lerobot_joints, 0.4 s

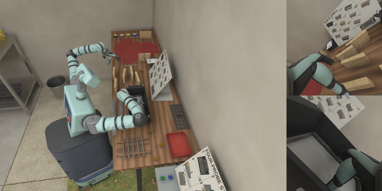R joints 110 60 -78 131 106 -123 157, 493 -119 905, 6 0 -100, 94 -35 6, 81, tips 13 -13 101, 18 95 101, 4 93 104. L joints 118 110 -72 118 123 -91 66, 489 353 1051, 0 0 -100, -100 0 0, 81, tips 13 10 103, 18 -89 104, 3 -90 105. Torso joints 124. Base. Camera 83 -995 2026, 33 62 -72, 88 -47 0
{"right_j1.pos": 110.0, "right_j2.pos": 60.3, "right_j3.pos": -77.7, "right_j4.pos": 131.3, "right_j5.pos": 106.0, "right_j6.pos": -123.0, "right_j7.pos": 157.2, "right_grip.pos": 100, "right_thumb_x.pos": 12.6, "right_thumb_y.pos": -13.4, "right_thumb_z.pos": 101.2, "right_index_x.pos": 17.8, "right_index_y.pos": 94.5, "right_index_z.pos": 101.5, "right_middle_x.pos": 3.7, "right_middle_y.pos": 93.4, "right_middle_z.pos": 103.6, "left_j1.pos": 117.8, "left_j2.pos": 109.7, "left_j3.pos": -72.2, "left_j4.pos": 118.3, "left_j5.pos": 122.7, "left_j6.pos": -91.5, "left_j7.pos": 65.7, "left_grip.pos": 100, "left_thumb_x.pos": 12.7, "left_thumb_y.pos": 10.3, "left_thumb_z.pos": 103.3, "left_index_x.pos": 17.8, "left_index_y.pos": -89.0, "left_index_z.pos": 104.3, "left_middle_x.pos": 3.5, "left_middle_y.pos": -89.5, "left_middle_z.pos": 105.2, "t1.pos": 124.0, "forward.pos": 0.0, "left.pos": 0.0, "turn_left.pos": 0.0}

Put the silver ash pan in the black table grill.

{"right_j1.pos": 109.1, "right_j2.pos": 60.7, "right_j3.pos": -76.8, "right_j4.pos": 130.1, "right_j5.pos": 106.7, "right_j6.pos": -121.5, "right_j7.pos": 154.7, "right_grip.pos": 99, "right_thumb_x.pos": 12.5, "right_thumb_y.pos": -0.1, "right_thumb_z.pos": 104.0, "right_index_x.pos": 17.6, "right_index_y.pos": 78.7, "right_index_z.pos": 106.7, "right_middle_x.pos": 4.1, "right_middle_y.pos": 83.7, "right_middle_z.pos": 105.0, "left_j1.pos": 117.8, "left_j2.pos": 109.8, "left_j3.pos": -72.2, "left_j4.pos": 118.3, "left_j5.pos": 122.7, "left_j6.pos": -91.5, "left_j7.pos": 65.7, "left_grip.pos": 100, "left_thumb_x.pos": 12.7, "left_thumb_y.pos": 10.3, "left_thumb_z.pos": 103.3, "left_index_x.pos": 17.8, "left_index_y.pos": -89.0, "left_index_z.pos": 104.3, "left_middle_x.pos": 3.5, "left_middle_y.pos": -89.5, "left_middle_z.pos": 105.2, "t1.pos": 124.0, "forward.pos": -0.1, "left.pos": -0.1, "turn_left.pos": 0.0}
